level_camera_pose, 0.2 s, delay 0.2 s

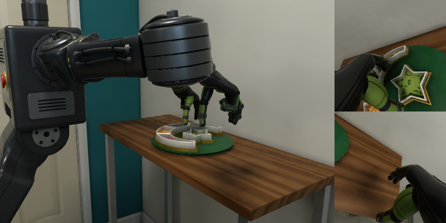R 135 188 775, -1 100 0, 92 1 39, 78, tips 15 0 125, 24 93 126, 7 93 126, -10 41 66, -21 39 60. L 95 268 1124, 5 100 -4, -53 -1 -85, 82, tips 15 2 125, 23 -95 125, 6 -96 125, -10 -40 66, -22 -39 60. Base. Camera 360, 0 21 98, 100 0 0
R534547444499600500592501539078t500500500i500500500m500500500r500500500l500500500 L524567531505600496447499415082t500500500i500500500m500500500r500500500l500500500 B500500500

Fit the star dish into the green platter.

Ri500501500l500500501 L514550537502600497443499418082r500500499l500500499
